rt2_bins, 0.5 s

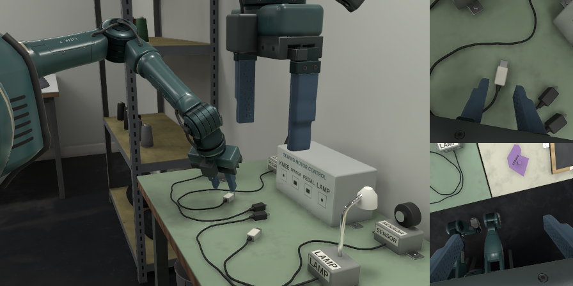R 395 -271 324, 0 0 -100, 0 -100 0, 110. L 536 199 55, 38 34 -86, 67 -74 0, 34. Base. Camera 185 -654 430, 34 90 -28, 93 -36 0

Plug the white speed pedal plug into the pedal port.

0 128 128 128 128 128 128 0 139 139 101 126 129 125 176 128 128 128
